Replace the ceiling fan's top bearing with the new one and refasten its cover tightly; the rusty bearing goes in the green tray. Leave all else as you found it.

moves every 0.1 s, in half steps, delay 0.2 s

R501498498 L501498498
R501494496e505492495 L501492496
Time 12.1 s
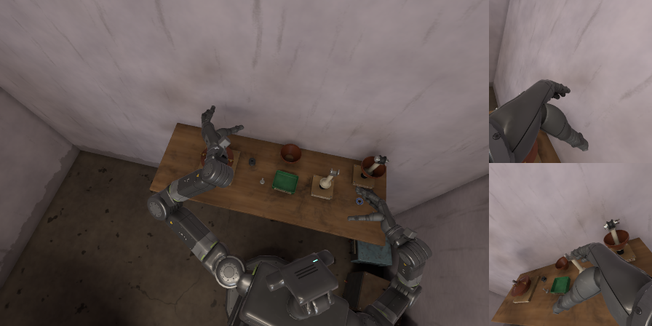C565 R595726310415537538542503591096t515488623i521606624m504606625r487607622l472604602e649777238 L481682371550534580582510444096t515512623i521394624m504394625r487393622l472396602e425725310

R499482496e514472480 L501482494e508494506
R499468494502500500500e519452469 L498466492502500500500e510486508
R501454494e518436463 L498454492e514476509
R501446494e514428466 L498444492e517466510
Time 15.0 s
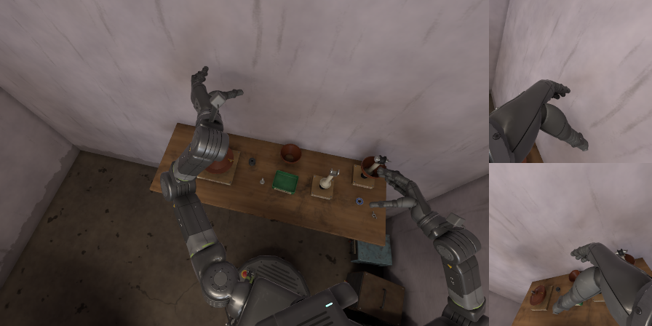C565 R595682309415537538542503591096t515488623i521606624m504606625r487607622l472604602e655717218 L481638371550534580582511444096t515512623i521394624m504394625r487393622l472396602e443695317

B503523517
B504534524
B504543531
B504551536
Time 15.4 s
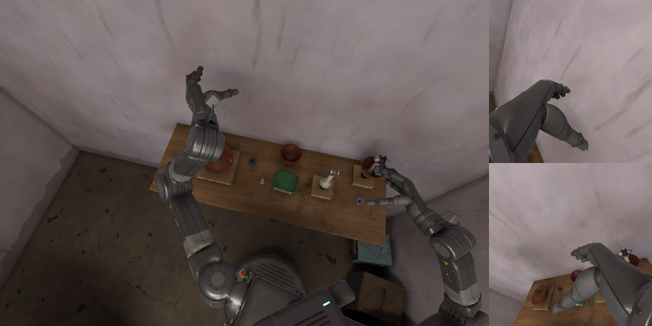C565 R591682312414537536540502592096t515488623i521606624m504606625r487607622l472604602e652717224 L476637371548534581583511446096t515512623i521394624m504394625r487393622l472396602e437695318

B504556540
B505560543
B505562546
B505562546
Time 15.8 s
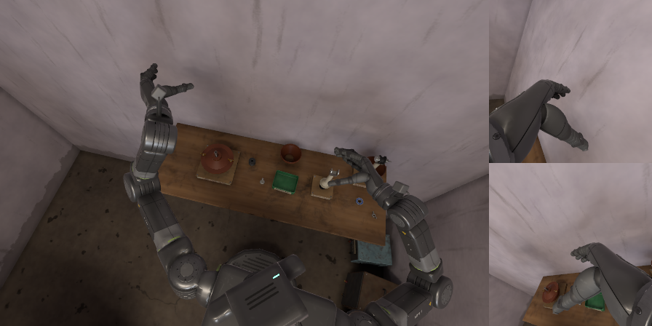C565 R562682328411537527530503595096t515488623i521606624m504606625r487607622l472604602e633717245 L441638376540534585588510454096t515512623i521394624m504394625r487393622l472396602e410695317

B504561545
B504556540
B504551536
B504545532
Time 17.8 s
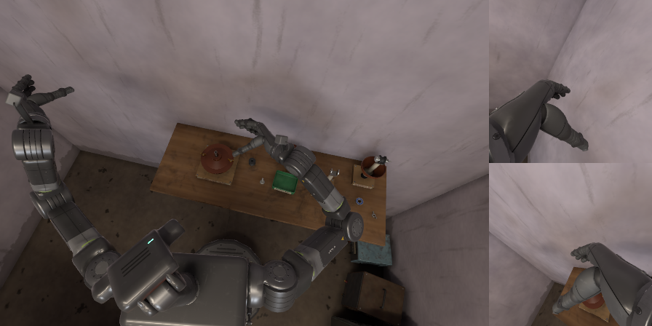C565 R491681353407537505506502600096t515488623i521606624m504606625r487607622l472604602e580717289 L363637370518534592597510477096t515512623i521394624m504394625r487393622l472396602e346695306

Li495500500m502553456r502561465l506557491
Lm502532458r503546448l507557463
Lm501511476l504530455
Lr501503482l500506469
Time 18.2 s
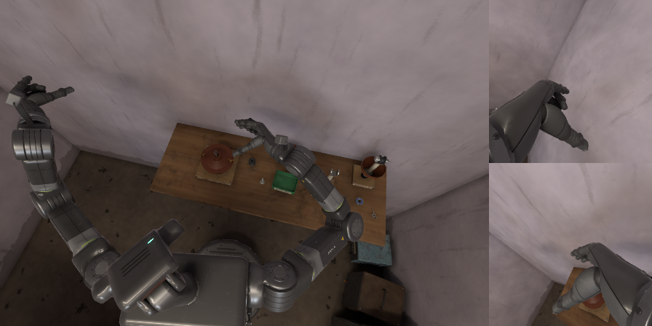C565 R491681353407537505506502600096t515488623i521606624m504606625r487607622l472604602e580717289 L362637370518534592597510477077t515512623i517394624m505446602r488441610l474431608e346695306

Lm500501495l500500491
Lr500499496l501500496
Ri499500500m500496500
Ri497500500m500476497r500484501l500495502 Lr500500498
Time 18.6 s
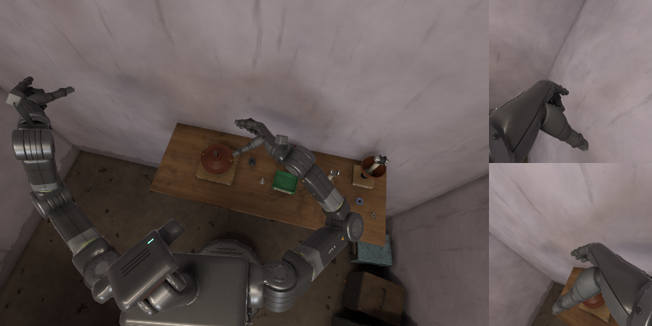C565 R491681353407537505506502600096t515488623i521606624m504606625r487607622l472604602e580717289 L363637370518534592597510477071t515512623i515396624m506457577r490461570l478462562e346695306

Ri496500500m501450480r500456492l502471507 Lr500500499
Ri496500500m502447456r502439465l506443491
Ri497500500m502468458r503455448l507443463
Rm501489476l504470455
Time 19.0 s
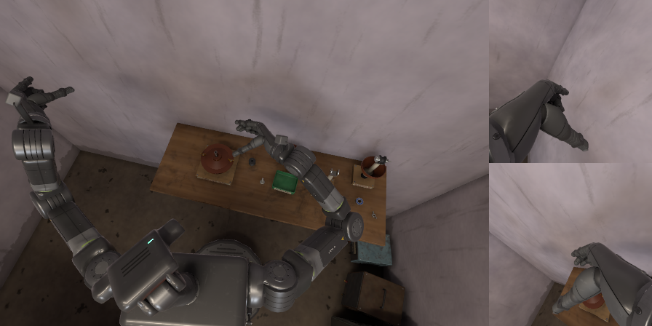C565 R491681353407537505507502600088t515488623i518605624m504577620r487584622l472593607e580717289 L363637370518534592597510477071t515512623i515396624m506457575r490460566l479461560e346695306

Rl500494469
Rm500499495l500500491
Rr500501496l501500496
R499498496499500502500
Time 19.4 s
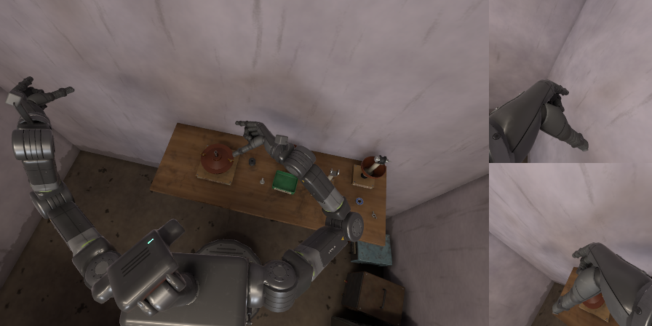C565 R491681353407537505507502600071t515488623i515604624m506544579r490540570l478539564e580717289 L363637370518534592597510477071t515512623i515396624m506457575r490460566l479461560e346695306

R492494494496496507500r500500498
R482490486492492516500r500500499e496508501
R473484480486488528500e494512499
R466476471481484540500e491518498
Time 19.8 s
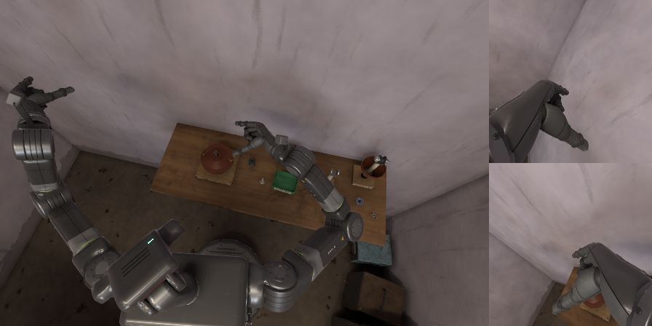C565 R491681352407536504506504600071t515488623i515604624m506544575r490540567l479539560e579718289 L363637370518534592597510477071t515512623i515396624m506457575r490460566l479461560e346695306

R461466464473480552500e487526499
R462456462465476562500e484530500
R468444460458472574500e481534498
R482434465448470582500e478538495
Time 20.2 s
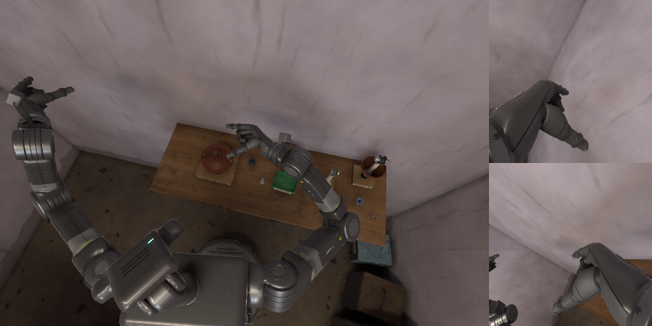C565 R484676347401513492494515599071t515488623i515604624m506544575r490540566l479539560e578721289 L362637370518534592597510477071t515512623i515396624m506457575r490460566l479461560e346695305

R498430474439468590500e475544491
R518428488430466595500e471546490
R538434505421464601500e469550489
R558446529412462607500e466552486
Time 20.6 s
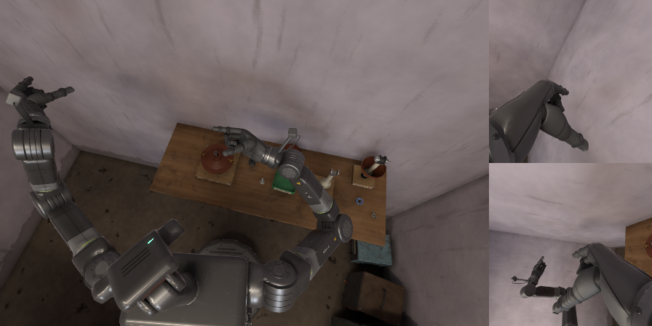C565 R480663340412458479463535586071t515488623i515604624m506544575r490540566l479539560e574727289 L362637370518534592597510477071t515512623i515396624m506457575r490460566l479461560e346694306

R574470552403462611500
R585500574397462613500
R587538590393460614500
R581580600389462615500
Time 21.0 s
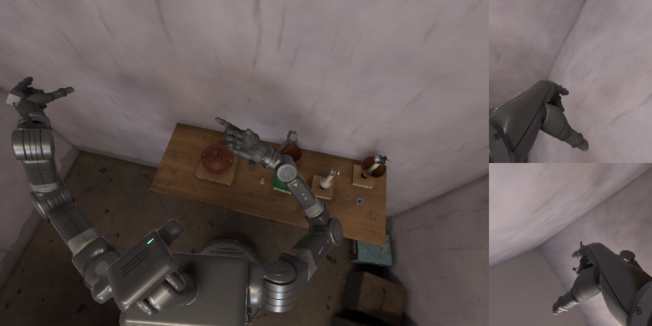C565 R491650346463407504421533551071t515488623i515604624m506544575r490540566l479539560e568736286 L362637370518534592597510477071t515512623i515396624m506457575r490460566l479461560e346694306

R565620600389464611500e460552468
R546652590388466609500e457550467
R521680573385466605500e454548464
R499690548390470600500e460542462
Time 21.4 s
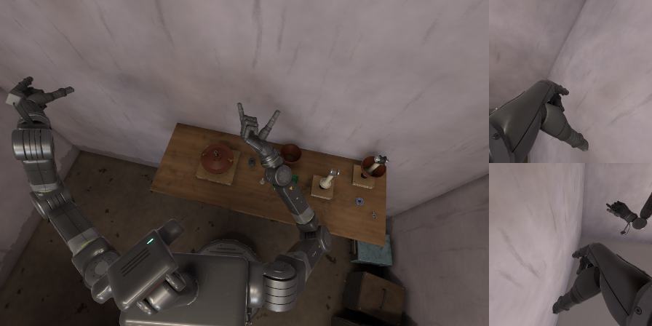C565 R508664366521428566402489518071t515488623i515604624m506544575r490540566l479539560e561746281 L362637370518534592597510477071t515512623i515396624m506457575r490460566l479461560e346695306

R479688524396472590500e463536466
R467676510404478580500
R457658500411480568500
R453642491418482561500e473516492
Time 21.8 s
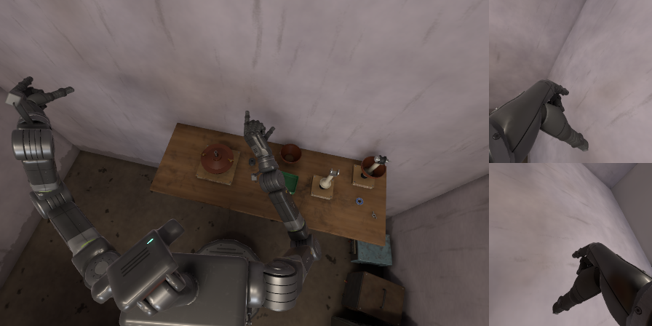C565 R510702379525509596422442526071t515488623i515604624m506544575r490540566l479539560e553755274 L362637370518534592597510477071t515512623i515396624m506457575r490460566l479461560e346695306

R447624478424484553500e473514492
R449604469433486545500e474512494
R450584464441486537500e480508494
R457566465452488530500e485508495
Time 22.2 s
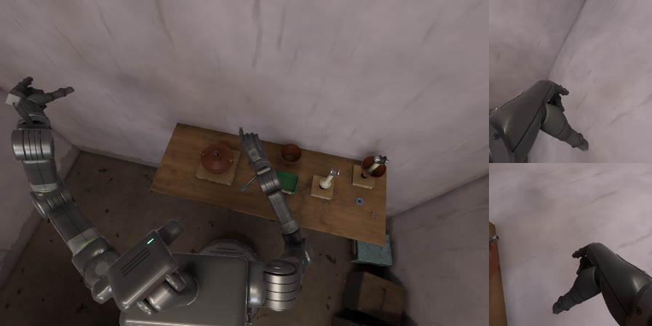C565 R500732377498564577444436552071t515488623i515604624m506544575r490540566l479539560e548758271 L362637370518534592597510477071t515512623i515396624m506457575r490460566l479461560e346695306

R465548467461490526500e487506497
R476534475472492519500
R486518483482496510500
R494506491493498504500
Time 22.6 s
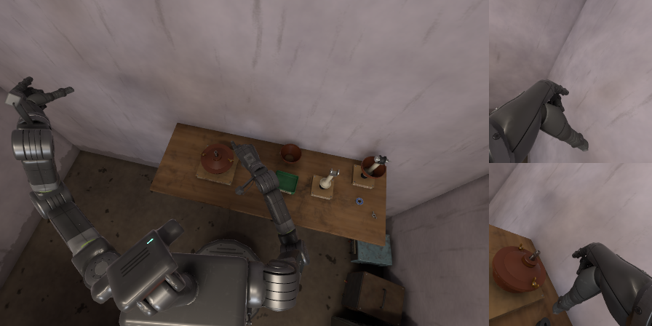C565 R490747369477583551452445569071t515488623i515604624m506544575r490540566l479539560e544760270 L362638370518534592597510477071t515512623i515396624m506457575r490460566l479461560e346695306

R499500496
hold
hold
R504498499
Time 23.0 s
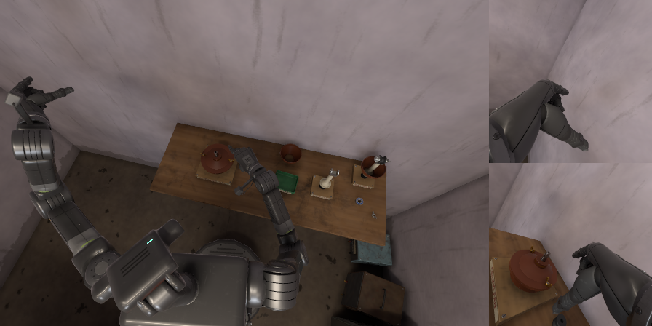C565 R487750367472586543453448572071t515488623i515604624m506544575r490540566l479539560e543760270 L362637370518534592597510477071t515512623i515396624m506457575r490460566l479461560e346695306

hold
R506496499
hold
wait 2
Rt500504501i500496501 L506502499499502502500t500496501i500504501
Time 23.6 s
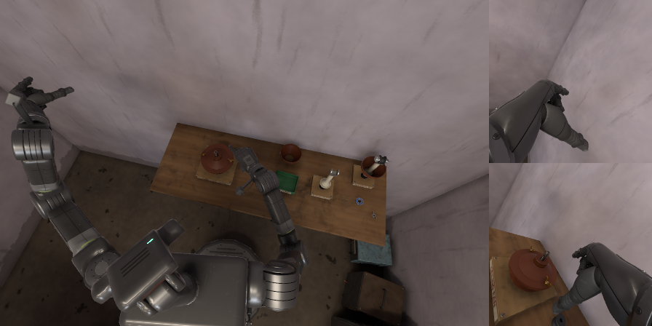C565 R488750367472586543453448572071t515488623i515604624m506544575r490540566l479539560e544760270 L362637370518534592597510477071t515512623i515396624m506457575r490460566l479461560e346695306

R502502500t500510501i500490501 L510508500495506505500t500490501i500510501
Rt500512501i500488500 L516518500490514511500t500488501i500512500
R500504500t500513500i500491499 L521526501487520515500t500487500i500508499
Rt500512500i500491499 L526534504484524520500t500488500i500509499
R500504498t500512500 L530538505483526523500t500488500i500511500
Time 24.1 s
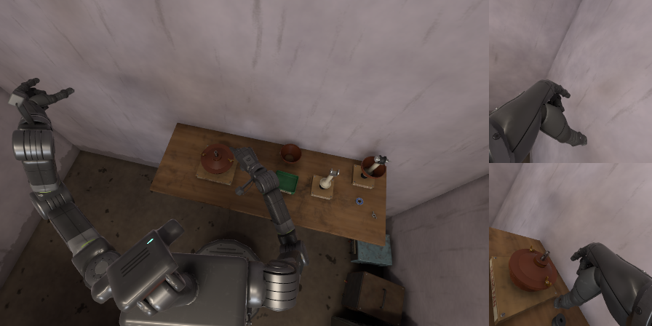C565 R488750367472586543453448572056t515497624i515593626m506544575r490540566l479539560e544760270 L364639370521537591595513473055t515503624i515408626m506457575r490460566l479461560e346695305

Rt500506500i500494500 L532540505481528525500m500500499l500499499
R502504500t500504500i500494500 L534542504481530525500t501472496i502527496m500500497r500499498l500499498
Rt500504500i500494500 L532542507479530524500t500498500i500501500m501500500r500499500l500499500
R500502500t501525496i502475496m500500497r500500498l500501498 L532542507479528524500m500500501r500500501l500500501
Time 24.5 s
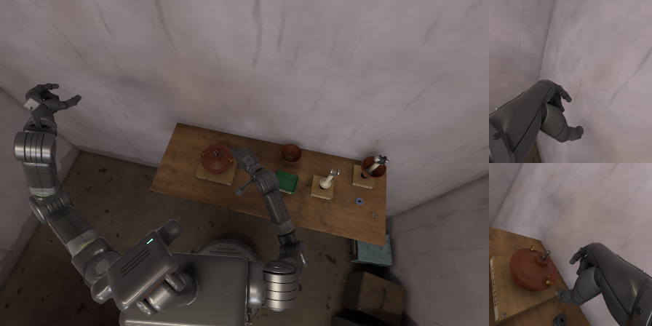C565 R487751367472586543453448572038t515511624i515584625m506544575r490540566l479539560e544761269 L369647371529550582587522456035t515488624i515420625m506457574r490460566l479461560e344698302

R500502500t500502500i499500500m500500499r499500500l500501500 L532542507479528524500
R500504500i499507501m500500501r500500501 L534544506481530525500t499504500
Rr500500501l500500501 L534544506483530523500
R502502500499500502500m500500501 L537544508485532522500
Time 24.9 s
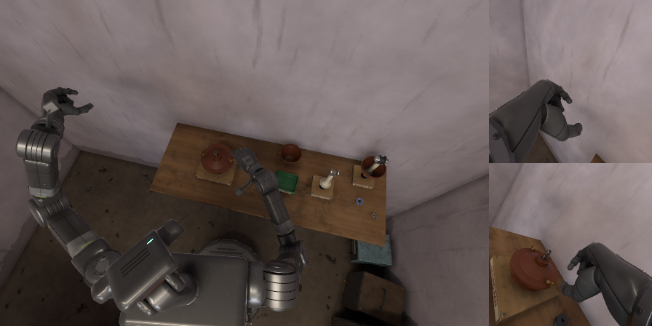C565 R487751367472586543453448572015t516525623i516567624m506544573r490540565l479539559e543761269 L374655371534563570575527440029t515484624i515423625m506457574r490460566l479460560e343700301

R500504500t500498500 L539546507485532522500
R500506502 L539548507487534522500
R500508500 L539550507489536521500
R500508502 L539552507492538518500e495516487
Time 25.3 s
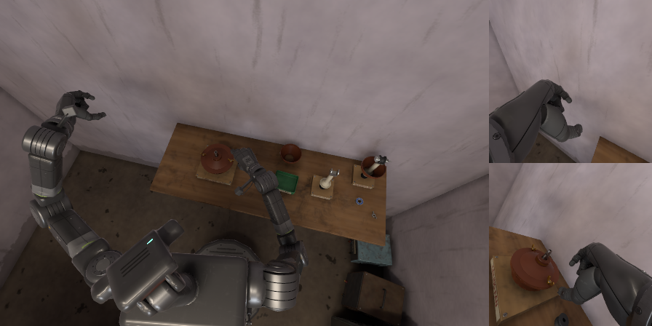C565 R487752367472586543454448572032t515515624i515579625m506543575r490540566l479539560e543761269 L381666372536577553554529421032t515486624i515421625m506457574r490460566l479461560e343701300

R498508500 L539552507492538518500
R499508502 L538552505493536516500
R500508500 L538550505493536516500
R500508502 L541552507493538516500
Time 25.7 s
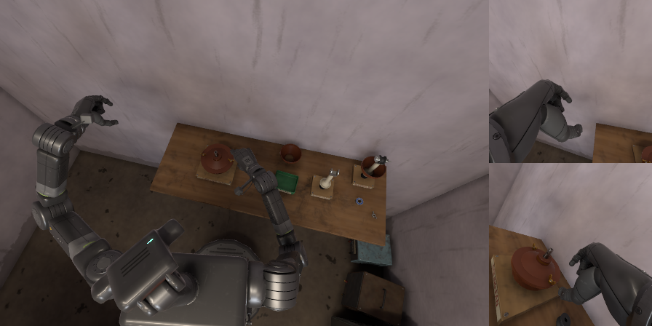C565 R487754368471586543454449572032t515514624i515579625m506543575r490540566l479539560e543761269 L388676374536585539530529409032t515486624i515421625m506457574r490460566l479461560e342704298

R500508502 L541554507494538518500
R499508502 L541554507495538515500
R498508500 L543558506499540515500
R498508500 L545560506501542512500
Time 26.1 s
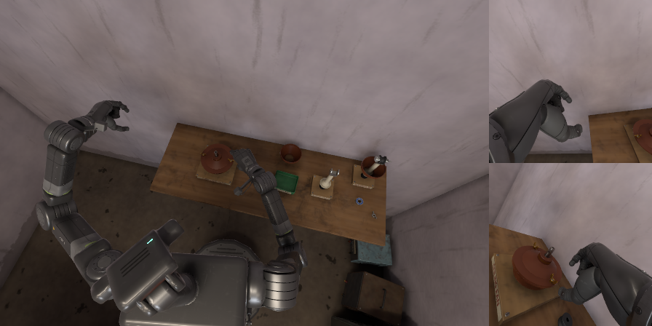C565 R486756368471586543454449572032t515514624i515579625m506543575r490540566l479539560e542761268 L395687375534590526504527404032t515486624i515421625m506457574r490460566l479461560e344708299

R500508500 L545562506502540510500
R500508502 L545562506504540507500
R500506502 L547564505508540506500
R498506500 L548566505509542504500
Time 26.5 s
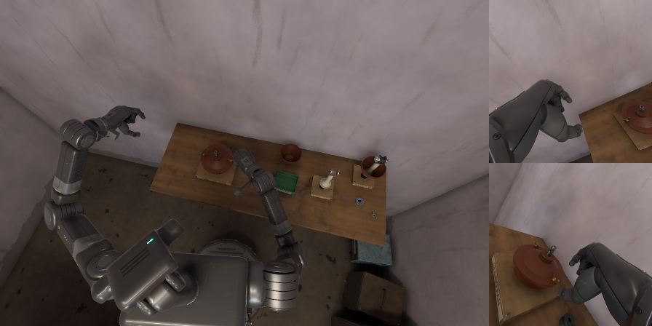C565 R485758369471586543454449572032t515514624i515579625m506543575r490540566l479539560e542761268 L402699376532593517476525406032t515486624i515421625m506457574r490460566l479461560e346713299

R500504500 L548568505509540504500
R500504500 L549570507509540504500
R502502500 L549572507513540503500
R500502500 L551574506516540500500
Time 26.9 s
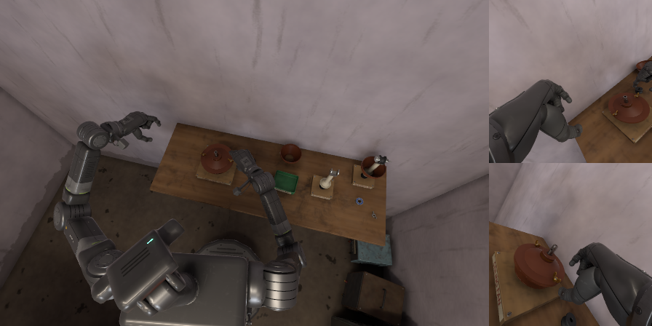C565 R485759369471586543454448572032t515514624i515579625m506543575r490540566l479539560e541762268 L411712377533594513451528418032t515486624i515421625m506457574r490460566l479461560e349720299

R500502500 L552578504518538496500
R500502500 L554582504519536495500
R502502500 L554584504521534493500
R501502498 L557586505524534490500
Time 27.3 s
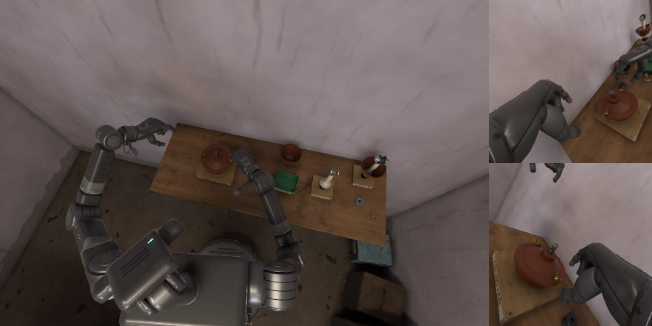C565 R485760370471586543454449572032t515514624i515579625m506543575r490540566l479539560e541762268 L421726379536593512432535436032t515486624i515421625m506457574r490460566l479461560e354728299

R500504498 L557590507522532491500
L557596507520528491500
R500502500 L551594506515520494500
R500502500 L543586506510512498500
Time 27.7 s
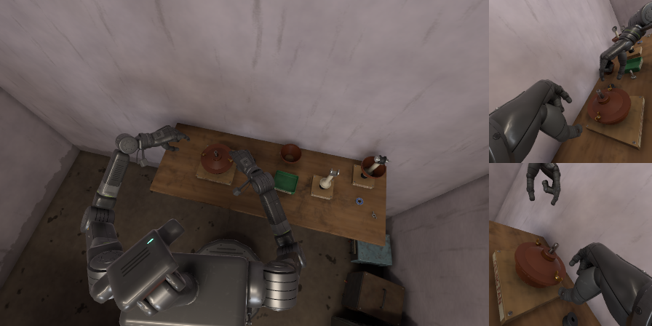C565 R485761370471586543454449572032t515514624i515579625m506543575r490540566l479539560e541762267 L431743380544588516422547458032t515486624i515421625m506457574r490460566l479461560e363738298

R500502500 L528562506
R500502500 L519544502
L508520500
hold
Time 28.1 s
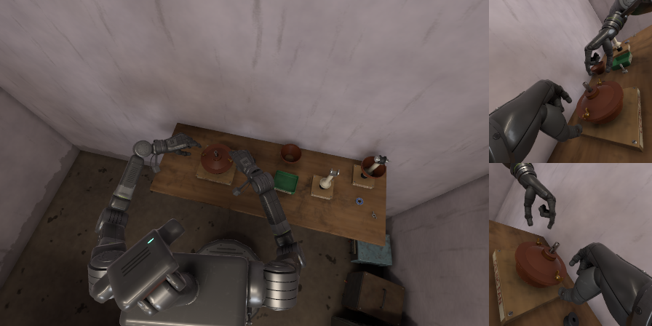C565 R484762370471586543454448572032t515514624i515579625m506543575r490540566l479539560e541762267 L440759382548586518420551469032t515486624i515421625m506457574r490460566l479461560e372744297

hold
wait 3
R499498496 L501494498
R497498497
hold
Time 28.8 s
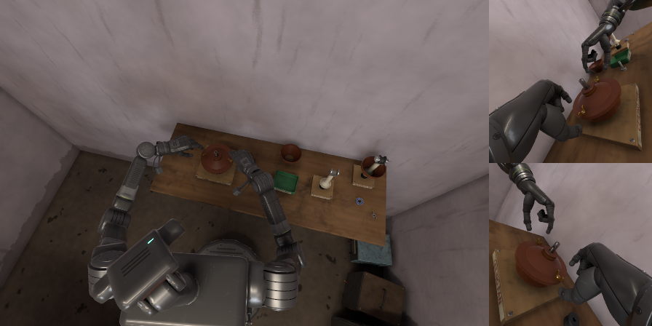C565 R484762370471586543454448572032t515514624i515579625m506543575r490540566l479539560e541762268 L441762382548586518420551469032t515486624i515421625m506457574r490460566l479461560e373745297

L500498498
hold
hold
R502512500 L500506500
R503526503501500498500 L500516502
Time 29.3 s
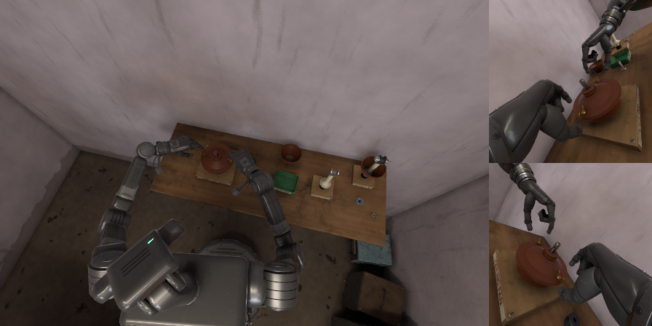C565 R484762370471586543454448572032t515514624i515579625m506543575r490540566l479539560e540762267 L441762382548586518420551469032t515486624i515421625m506457574r490460566l479461560e373745297

R503540503 L499530504
R501542504 L499536504501500498500
R500540500 L499538504
R500534498 L500534500
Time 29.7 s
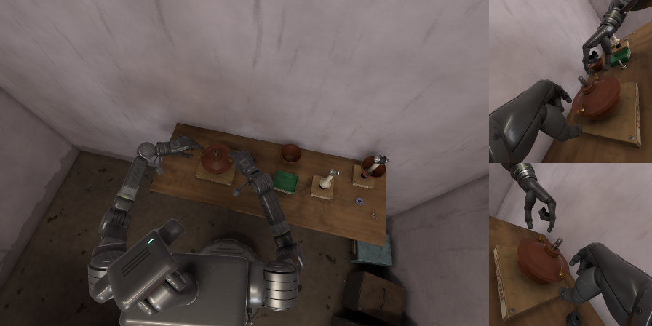C565 R484766371472586543453449572032t515514624i515579625m506543575r490540566l479539560e541762267 L440765382548586518420551469032t515486624i515421625m506457574r490460566l479461560e374746297

R497518495 L500526500
R492506492 L500520498
R489496490 L497510497
R489496488 L490504494
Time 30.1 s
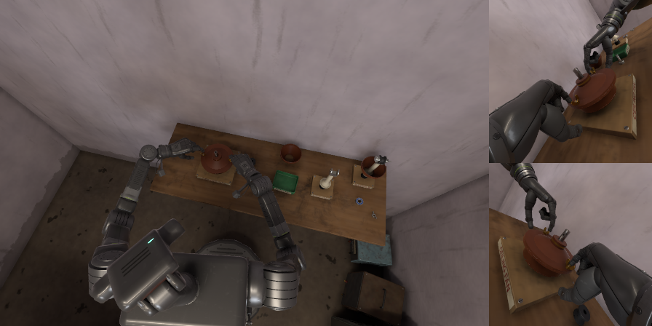C565 R484773371472586543453449572032t515514624i515579625m506543575r490540566l479539560e541763265 L440772383549585518420552470032t515486624i515421625m506457574r490460566l479461560e376748296

R490496486 L488498491
R490496482 L489498488
R493498479500498500500i501498500 L492498485
R497500478i502497500 L494498483i500501500
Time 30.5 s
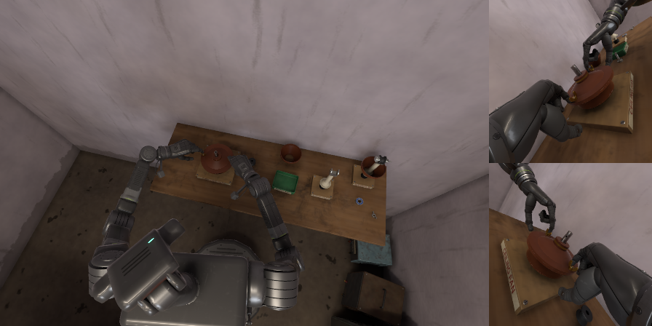C565 R482773370473586543453449572033t515514624i514581625m506543575r490540566l479539560e539763264 L439773383549585518420552470032t515486624i515421625m506457574r490460566l479461560e375748295

R503500479i502496500e502504481 L497496480
R508500480i501495500 L501494477i501503500
R515498484i501494500 L507496476i501504500
R520498489i500494500 L511496477
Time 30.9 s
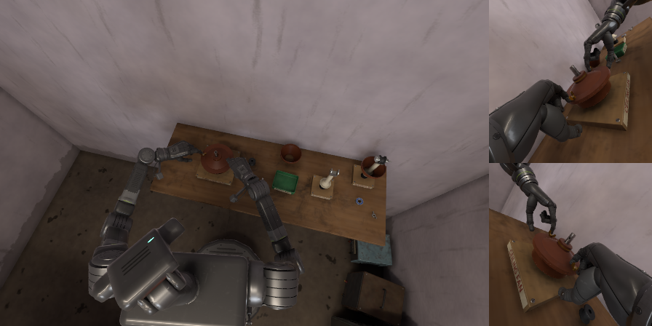C565 R481773366472586543453449572034t515514624i515582625m506543575r490540566l479539560e539764261 L437773381549585519420552469033t515486624i514418625m506457574r490460566l479461560e374749293

R523498494 L516496482
R522498499 L519498485i502501500
R521496503 L522498491
R520496508i499497499 L524498496i501498500
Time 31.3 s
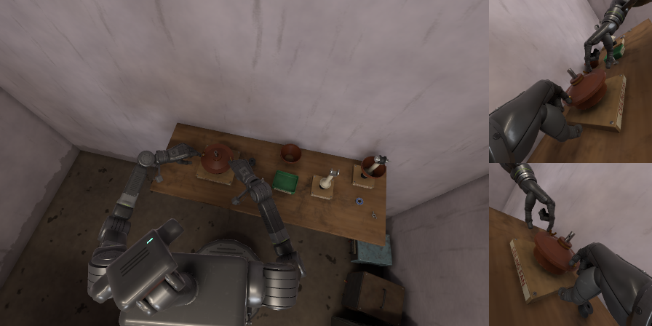C565 R484773364472586543453449572032t515514624i516579626m506543575r490540566l479539560e541764259 L438773377549585519421552469031t515486624i514423625m506457574r490460566l479461560e372750290

R517496512 L521498503i500497501
R516496515i498501499 L518500508i500495501
R512498518i498502500 L515500513i500494501
R507498519i499504500 L512500516i500493500
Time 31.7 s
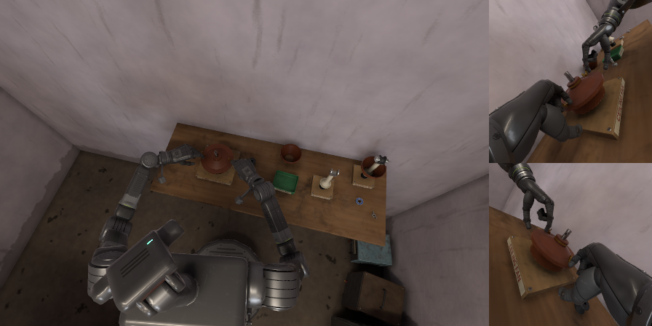C565 R487773365472586543453449571030t515514624i516575625m506543575r490540566l479539560e544763260 L442773376549585519420552470030t515486624i516425625m506457574r490460566l479461560e374750291

R498498519i499505501 L507500519
R494498518i499506501 L501502520i499494500
R489500515i499506501 L496500519
R484500512i499507500 L492500518i498495500
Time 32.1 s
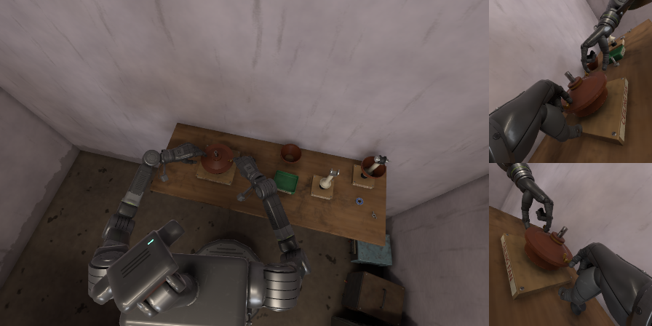C565 R488773368472586543453449572030t515514624i515575625m506543575r490540566l479539560e544762262 L443773379549585518420552470031t515486624i516422625m506457574r490460566l479461560e376750293

R481502507 L488498517i498498500
R480500501 L483498514
R481500496 L479498507i498502500
R479498491 L478498501i499503500
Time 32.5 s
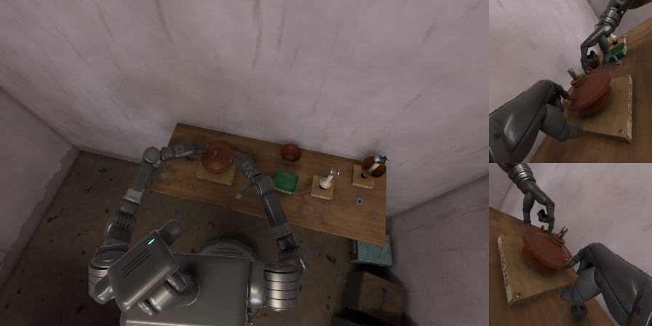C565 R486773371472586543453449572032t515514624i514579625m506543574r490540566l479539560e542762264 L443773382549585518420552470034t515486624i516416626m506457574r490460566l479461560e377749295

R480496486i501503501 L478498495i499504500
R481494482 L481498490i500506499
R485496481i502501500 L484500485
R491498478i503498500 L488500482i501507499
